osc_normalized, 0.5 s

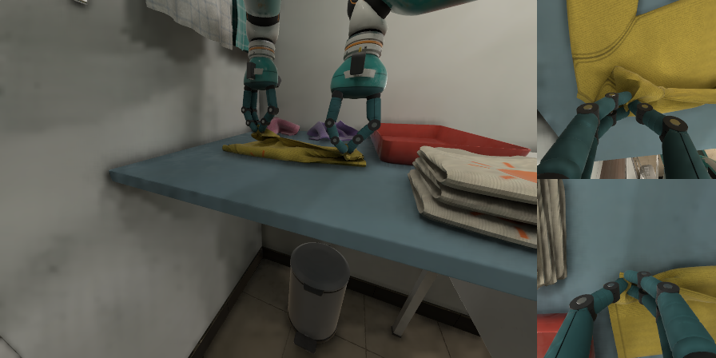R 565 -16 46, -19 2 -98, 12 99 0, 0, tips 0 -7 145, 12 5 147, -12 6 147. L 637 190 66, -11 2 -99, -34 -94 1, 0, tips 0 10 145, 12 -1 146, -12 -3 146. Base. Head 17 23. Camera 191 27 121, 88 27 -39, 29 -96 0

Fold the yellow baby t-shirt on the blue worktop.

[0.038, -0.012, -0.070, 0.012, 0.106, 0.000, 1.00, 0.000, 0.000, 0.000, 0.000, 0.000, 0.000, 0.000, 0.000, 0.000, 0.078, -0.009, -0.167, -0.009, 0.017, -0.099, 0.99, 0.000, 0.000, 0.000, 0.000, 0.000, 0.000, 0.000, 0.000, 0.000, 0.000, 0.000, 0.000, 0.000, 0.000]
